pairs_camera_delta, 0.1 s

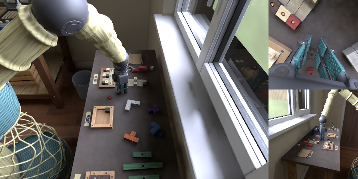R -72 2 1029, -1 68 74, 38 68 -62, 21. Base. Camera 779, 1 -68 -73

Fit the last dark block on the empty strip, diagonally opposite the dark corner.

position x=+0 y=+0 z=+0 rotation rx=+0.1 ry=+0.0 rz=-0.1 grip=-21 | base forward=+0 left=+0 turn_left=+0.0
